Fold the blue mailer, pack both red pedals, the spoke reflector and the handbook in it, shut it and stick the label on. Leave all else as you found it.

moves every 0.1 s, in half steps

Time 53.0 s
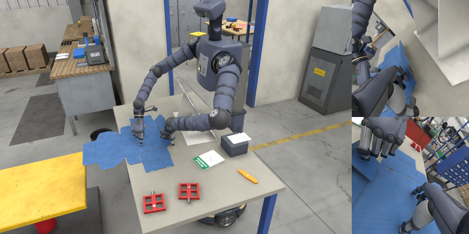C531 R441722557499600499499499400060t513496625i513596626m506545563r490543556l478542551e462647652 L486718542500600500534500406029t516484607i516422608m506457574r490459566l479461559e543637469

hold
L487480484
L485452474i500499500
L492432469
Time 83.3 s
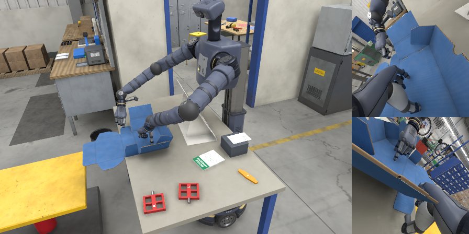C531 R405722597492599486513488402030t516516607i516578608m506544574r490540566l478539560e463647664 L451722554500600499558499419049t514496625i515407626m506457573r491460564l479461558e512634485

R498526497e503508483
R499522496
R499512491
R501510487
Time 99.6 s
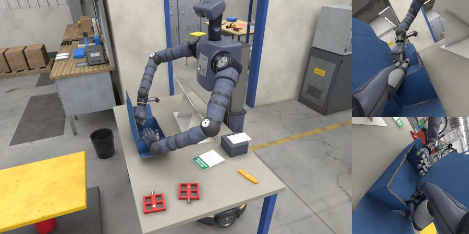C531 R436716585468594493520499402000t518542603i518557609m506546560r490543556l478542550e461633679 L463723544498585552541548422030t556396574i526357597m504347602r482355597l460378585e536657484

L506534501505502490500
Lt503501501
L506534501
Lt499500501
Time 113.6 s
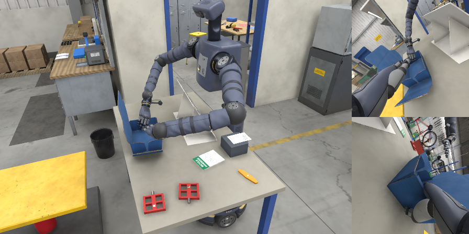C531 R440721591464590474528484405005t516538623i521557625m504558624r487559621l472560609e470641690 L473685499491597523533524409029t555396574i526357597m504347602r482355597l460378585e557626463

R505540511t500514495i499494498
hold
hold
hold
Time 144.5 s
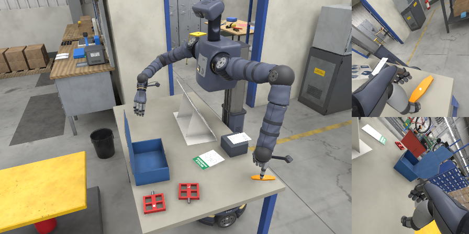C531 R441693592484598490507491401052t515513624i521580626m504580625r488581621l472583609e473641694 L600713469501600501468502405064t514493624i521413625m504414625r487413622l472411609e602593470

L510524501500468500500e511522502
L510524501501470502500e514526503
L507524500501474502500e511526502
L504524499500480500500e508524502
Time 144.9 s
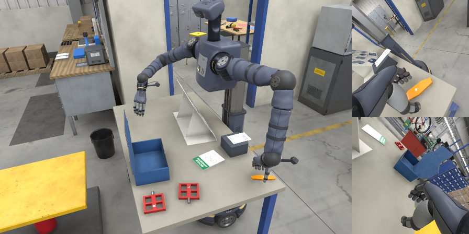C531 R441693592484598490507491401052t515513624i521580626m504580625r488581621l472583609e472641694 L602719469500600502490502401064t514493624i521413625m504414625r487413622l472411609e605598470

L503522501500488500500e504524499
L500522500e502522499
L500518500e499516498
L500508500e500506500
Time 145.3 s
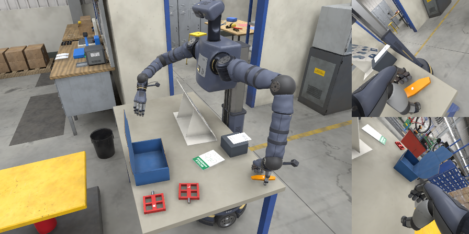C531 R441693592484598490507491401052t515513624i521580626m504580625r488581621l472583609e472641694 L602723469500600502495502400065t514493624i521413625m504414625r487413622l472411609e605603470

Lt501500500
Lt501499500
hold
Lt501491500i500509500m500508500r500508500l500506500
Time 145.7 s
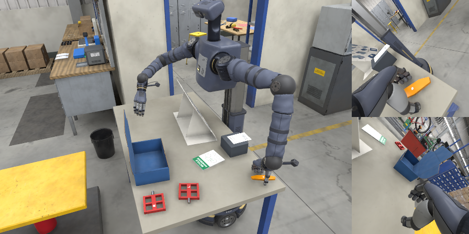C531 R441693592484598490507491401052t515513624i521580626m504580625r488581621l472583609e473641694 L602723469500600501495501400065t514493624i521413625m504414625r487413622l472411609e606603470

Lt501487500i500513500m500512500r500511500l500510500
Li500513500m500512500r500512500l500509499
Lt500488500i500512500m500512500r500512500l500509499
Lt500489500i500512500m500511500r500513500l500511500
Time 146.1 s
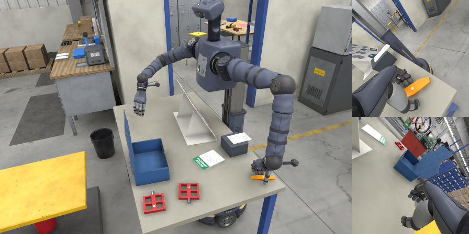C531 R441693592484598490507491401052t515513624i521580626m504580625r488581621l472583609e473641694 L602723469500600501495501400044t515486624i521426625m504427625r487427622l473423609e606603470

Lt500489500i500512500m500512500r500513500l500512500
Lt500489500i500512500m500512500r500506499l500512500
Lt501488500i500506500m500505500r500506499l500505500
Lt501486500i500506500m500504500r500504500l500505500
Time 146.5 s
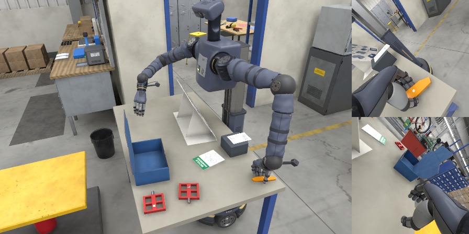C531 R441693592484598490507491401052t515513624i521580626m504580625r488581621l472583609e473641694 L603723469500600501495501400027t514481625i521438626m504440626r487439621l473437609e606602471

Lt501494499i500502499m500500499r500506500l500505500
Lt501490498i500505498m500502499l500505500
Lt501486496i499506497m500503498r500502499
hold
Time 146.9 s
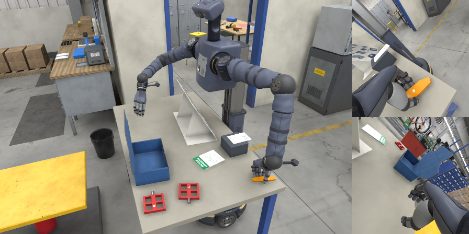C531 R441693592484598490507491401052t515513624i521580626m504580625r488581621l472583609e473641694 L602723469500600501495501400026t515481625i521439625m504440625r487443622l473442609e606602471

Lt501484497i499508498m500505499l500503500
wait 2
Lm501503499
L500504500t501492499i500503499m500501499r501500500
L500502500t500499500i500499500m499500500r500499500l500499500
L500500500t500502500i500498500m500498500r500498500l500498500
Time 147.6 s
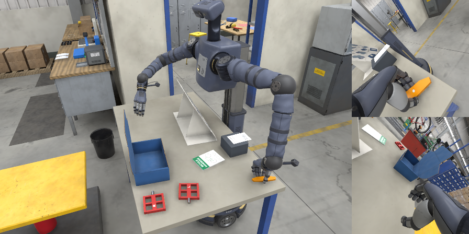C531 R441693592484598490507491401052t515513624i521580626m504580625r488581621l472583609e472641694 L603723469500600501495501400027t514481625i521439626m503440625r488442621l473444609e606602471

Lt500503500i500497500m500497500r499497500l500496500
L500486500t500504500i500497500m500496500r500496500l500495500
L500460500t500507500i500489500m500489500r500489500l500492500
L501438502t500512500i500481500m500483500r500484501l499480501
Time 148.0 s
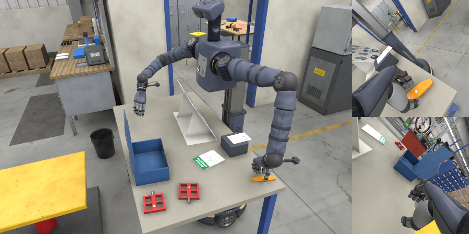C531 R441693592484598490507491401052t515513624i521580626m504580625r488581621l472583609e472641694 L602717469500600502495502400040t514487625i521431626m503432625r487434621l473437609e608600472

L501432502t501512500i500480500m501479500r500479501l499477501
L501448502t501506500r500483500l500479499
L500476500t501500500r500489499
Ll501495499
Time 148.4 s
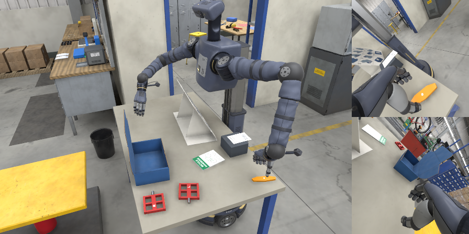C531 R441693592484598490507491401052t515513624i521580626m504580625r488581621l472583609e472641694 L603708469500600502495502400065t515494625i521414626m504414625r487414622l472412609e614593477

Lt500498500m500499500
hold
L501504497500494500500
L502512492499482498500
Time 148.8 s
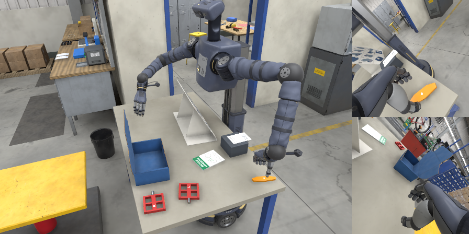C531 R441693592484598490507491401052t515513624i521580626m504580625r488581621l472583609e472641694 L603709469500600502498502400064t515493625i521414626m504414625r487413621l473411609e614593477

L501514490499480498500
hold
hold
hold
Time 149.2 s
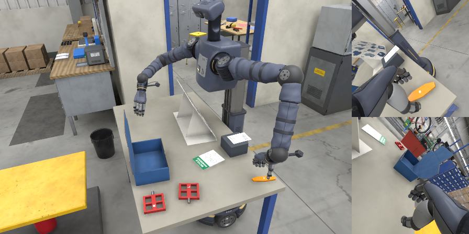C531 R441693592484598490507491401052t515513624i521580626m504580625r488581621l472583609e473641694 L603711467500600502505502400064t515493625i521414626m504414625r487413621l473411609e613595476

hold
hold
L502524499
L503544501501500502500
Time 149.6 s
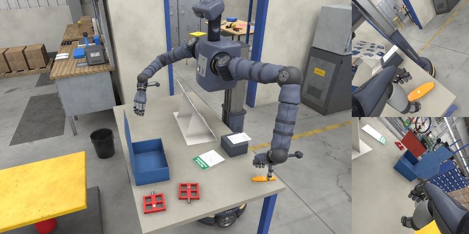C531 R441693592484598490507491401052t515513624i521580626m504580625r488581621l472583609e472641694 L603714468500600502505502400064t515493625i521414626m504414625r487413621l473411609e613596476

L500548500
L499540498
L500532500
L501526502
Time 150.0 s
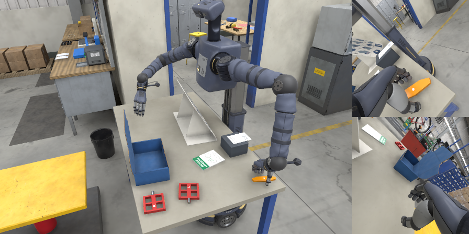C531 R441693592484598490507491401052t515513624i521580626m504580625r488581621l472583609e473641694 L603722467499600502505502400064t515493625i521414626m504414625r487413621l473411609e608603472

L501514502
hold
hold
Lt500499500
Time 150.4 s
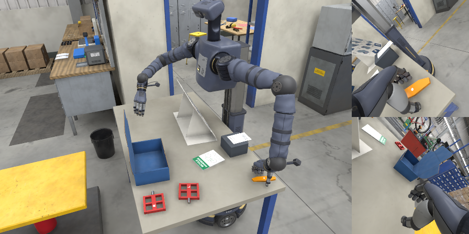C531 R441693592484598490507491401052t515513624i521580626m504580625r488581621l472583609e473641694 L603723468500600501505501400064t515493625i521414626m504414625r487413621l473411609e607603471

Lt500496500i500503500m500504500r500505500l500504500
Lt500488500i500511500m500512500r500512500l500512500
Li500511500r500512500
Li500512500m500512500r500512500l499510500
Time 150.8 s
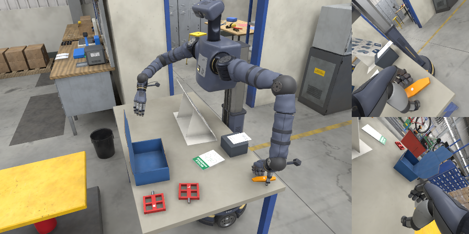C531 R441693592484598490507491401052t515513624i521580626m504580625r488581621l472583609e473641694 L603723467500600501505501400049t515488625i521424626m504425625r487425621l473423609e607603471

Lt500489500i500513500m500512500r500512500l499511500
Lt500489500i500513500m500512500r500512500l500512500
Lt500489500i500514500m500512500r500512500l500512500
Lt500487499i500508499m500506499r500505500l500506500
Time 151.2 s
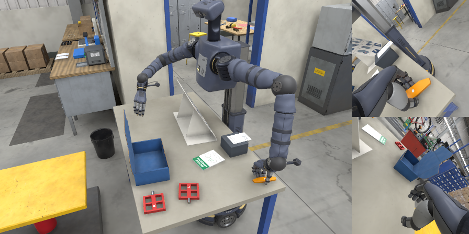C531 R441693592484598490507491401052t515513624i521580626m504580625r488581621l472583609e473641694 L603723468500600501505501400028t514481625i521438626m504439626r487439622l472437609e607603471

Lt500486499i500506499m500505499r500505500l500505500
Lt501494498m500501499r500505500l500505500
Lt501490498i500507498m500502499
Lt501486496i500509497m500504498r501502499
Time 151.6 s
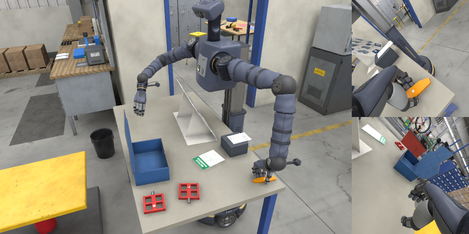C531 R441693592484598490507491401052t515513624i521580626m504580625r488581621l472583609e472641694 L603723468500600501505501400026t515481625i521439626m504439625r487442622l472442609e607603471

L499506498t501485497i500507498m500503499r501502499
Lt501484497i500508498m500503499l500502500
Lr500501500
hold
hold
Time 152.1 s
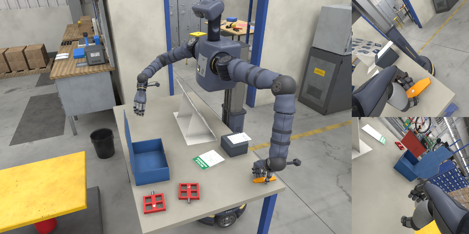C531 R441693592484598490507491401052t515513624i521580626m504580625r488581621l472583609e472641694 L603723468500600502505502400025t515480625i521440626m504440625r487442622l472444609e607604471

L497470499
L488434500
L461430506500496500500i499509497r500503499
L427446512499494498500
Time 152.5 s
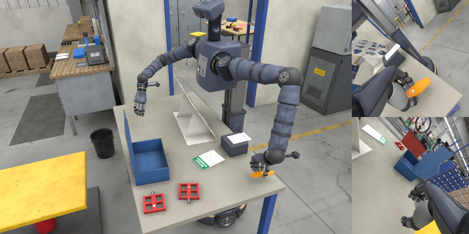C531 R441693592483598490507491401052t515513624i521580626m504580625r488581621l472583609e472641694 L597712468499600502507502400025t515479625i521439626m504440625r487442622l472444609e612596475

L402460514499492498500
L392468513497492499500
L391472512498490501500
L392472513498490501500
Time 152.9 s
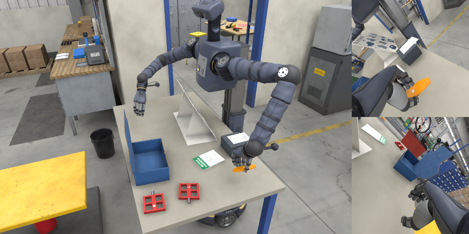C531 R441693592484598490507491401052t515513624i521580626m504580625r488581621l472583609e472641694 L574705471500600500513500401025t515480625i521439626m504440625r487442622l472444609e611594475

L393470515498492501500
L392470518497492499500
L391470516499490498500
L390472514498490501500
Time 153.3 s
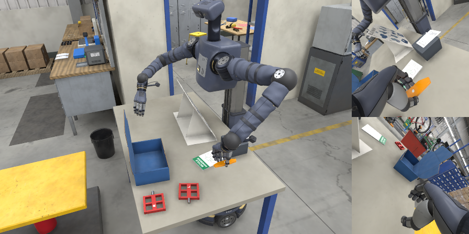C531 R441693592484598490507491401052t515513624i521580626m504580625r488581621l472583609e472641694 L551698474502600498520498402025t515480625i521439626m504440625r487442622l472444609e606596471

L390476514498490501500
L391480516498492501500t499485497r501503499
L390484514498492501500
L390486514497490499500
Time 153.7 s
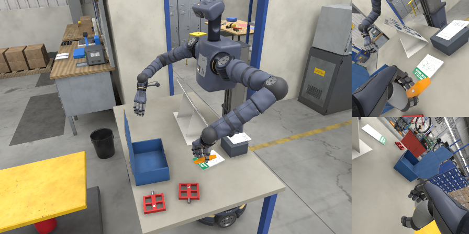C531 R441693592483598490507491401052t515513624i521580626m504580625r488581621l472583609e472641694 L527694478502600497526496404025t515480625i521439626m504440625r488442622l472444609e596602466

L388492516497490499500
L388496516498490501500
L388498516498490501500
L388498516498492501500
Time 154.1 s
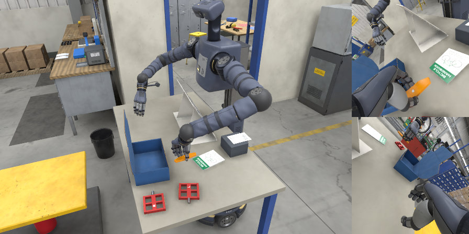C531 R441693592483598490507491401052t515513624i521580626m504580625r488581621l472583609e472641694 L503693481503600496533495406025t515480625i521439626m504440625r488442622l472444609e581611461

L388500516496492501500e411532491
L388502516496490501500e410526497
L387500514498490501500e404526503
L388500516498492501500
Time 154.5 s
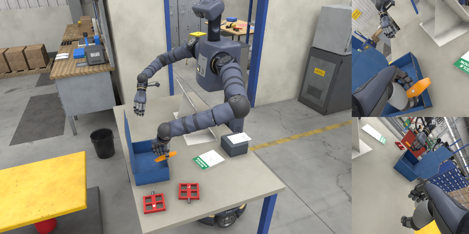C531 R441693592484598490507491401052t515513624i521580626m504580625r488581621l472583609e473641694 L479694484503600494539493408025t515480625i521439626m504440625r488442622l472444609e560618461

L388500516497492499500
L397502515497492499500
L437500510498494501500
L479500504
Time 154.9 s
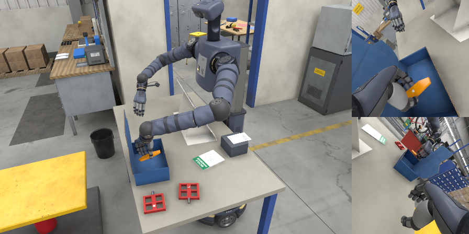C531 R440693592484598490507491401052t515513624i521580626m504580625r488581621l472583609e473641694 L461694487505600493543492410025t515480625i521439626m504440625r488442622l472444609e543622464

hold
hold
L502500499498500501500
hold
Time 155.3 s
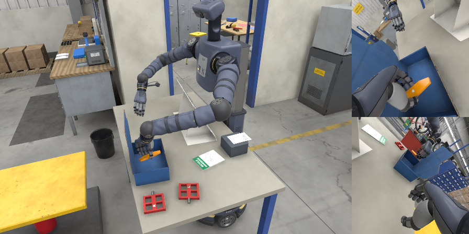C531 R441693592483598490507491401052t515513624i521580626m504580625r488581621l472583609e472641694 L462694486504600492544492410025t515480625i521439626m504440625r488442622l472444609e543622464

L500516500
L502544499
L502566499
L499572498e482526512
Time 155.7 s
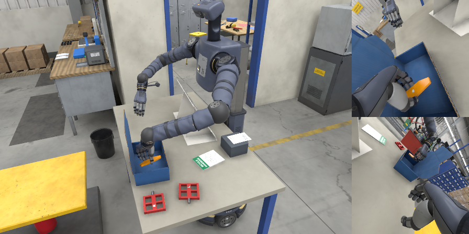C531 R441693592484598490507491401052t515513624i521580626m504580625r488581621l472583609e473641694 L462704486504600492544492410025t515480625i521439626m504440625r488442622l472444609e541626466

L499572498e480526513
L499570498500498500500
L500562500
L502542499
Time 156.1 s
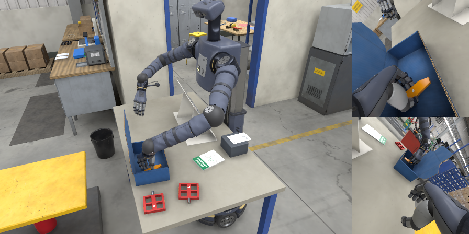C531 R441693592484598490507491401052t515513624i521580626m504580625r488581621l472583609e473641694 L461718486504600493544492411025t515480625i521439626m504440625r488442622l472444609e537632469

L502528499
L500520500
L498514501
L500506500
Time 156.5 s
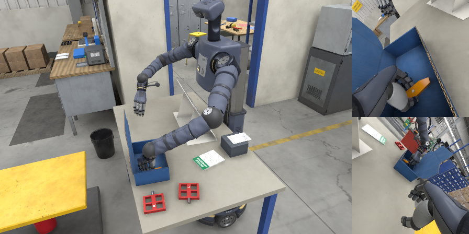C531 R441693592484598490507491401052t515513624i521580626m504580625r488581621l472583609e473641694 L461722486504600493544492411025t515480625i521439626m504440625r488442622l472444609e536635470

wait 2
Lt500493499i500504499m500501500r500502499
L500500500t500501500i500501500m500501500r500501500
L500498500t500501500i500498500m500498500r500498500l500498500
L500496500t500502500i500497500m500497500r500497500l500497500
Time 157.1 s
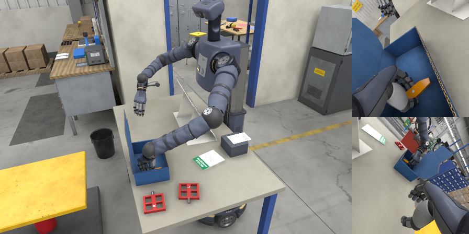C531 R441693592484598490507491401052t515513624i521580626m504580625r488581621l472583609e473641694 L461722486504600493544492411028t515482625i521439626m504440625r487442622l472444609e536635470

L500488500t500503500i500496500m500495500r500495500l500495500
L500478500t500506500i500489500m500489500r500490500l499489500
L500460500t500504500i500487500m500488500r500484500l500481500
L500446500t500499500i500490499
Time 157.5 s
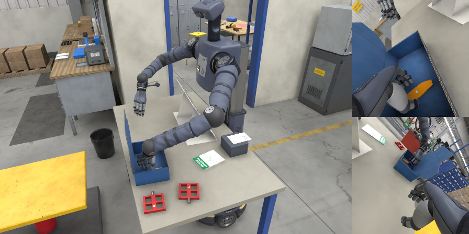C531 R441693592484598490507491401052t515513624i521580626m504580625r488581621l472583609e473641694 L461715486504600493544492411045t515487625i521426626m504427625r487428622l472428610e538633469

L500434500t500496500m500495500l501490499e513462484
L501428502
L500424500
L500430500
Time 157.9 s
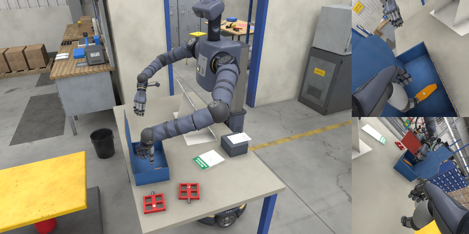C531 R441693592484598490507491401052t515513624i521580626m504580625r488581621l472583609e473641694 L461700486504600492544492411044t515483625i521424625m504424625r487423622l473422609e541625466

L500456500
hold
hold
hold
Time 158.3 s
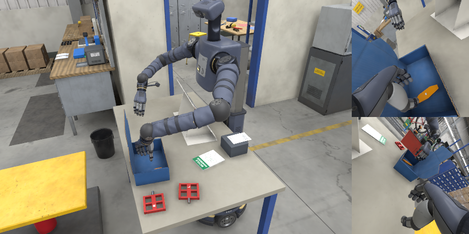C531 R441693592484598490507491401052t515513624i521580626m504580625r488581621l472583609e473641694 L461696486504600492544492411044t515483625i521424625m504424625r487423622l473422609e542623465

L500500500
Le504516502
Le510534505
Le510540508
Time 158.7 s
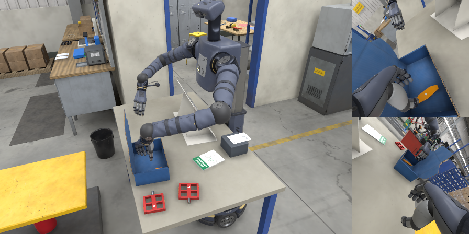C531 R441693592484598490507491401052t515513624i521580626m504580625r488581621l472583609e473641694 L462696486504600493544492411044t515483625i521424625m504424625r487423622l473422609e543627465

Le508538509
Le507536510
Le505538511
Le504540514
